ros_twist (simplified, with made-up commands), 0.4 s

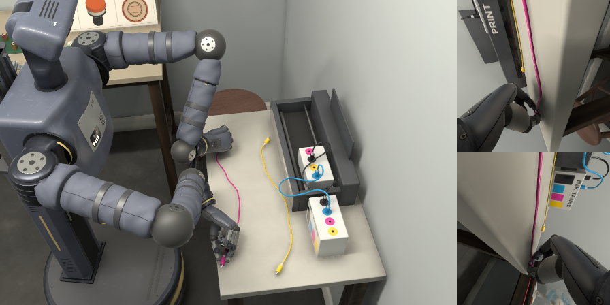R 475 -212 11, -3 -85 -53, 100 -3 0, 0, tips 15 38 124, 15 60 126, 6 44 69, -10 40 61, -21 40 55. L 420 223 11, -10 84 -53, -99 -12 0, 0, tips 15 -37 124, 16 -59 126, 6 -44 69, -10 -40 62, -21 -40 55. Base. Camera 595 -853 1190, -9 65 -76, 99 10 -3

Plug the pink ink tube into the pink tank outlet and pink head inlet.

right_twist: {linear: {x: 0.002, y: 0.001, z: 0.028}, angular: {x: 0.00, y: 0.00, z: 0.00}}
right_gripper: {position: 0.000}
right_thumb: {thumb_x: 0.003, thumb_y: 0.007, thumb_z: -0.003}
right_index: {index_x: 0.003, index_y: -0.007, index_z: -0.004}
right_middle: {middle_x: 0.000, middle_y: 0.000, middle_z: -0.007}
right_ring: {ring_x: 0.000, ring_y: 0.002, ring_z: -0.006}
right_little: {little_x: -0.001, little_y: 0.003, little_z: -0.006}
left_twist: {linear: {x: 0.002, y: -0.003, z: 0.028}, angular: {x: 0.00, y: 0.00, z: 0.00}}
left_gripper: {position: 0.000}
left_thumb: {thumb_x: 0.000, thumb_y: -0.009, thumb_z: -0.003}
left_index: {index_x: 0.003, index_y: 0.010, index_z: -0.005}
left_middle: {middle_x: 0.000, middle_y: -0.001, middle_z: -0.010}
left_ring: {ring_x: 0.000, ring_y: -0.002, ring_z: -0.009}
left_little: {little_x: -0.001, little_y: 0.001, little_z: -0.006}
cmd_vel: {linear: {x: 0.000, y: 0.000}, angular: {z: 0.000}}
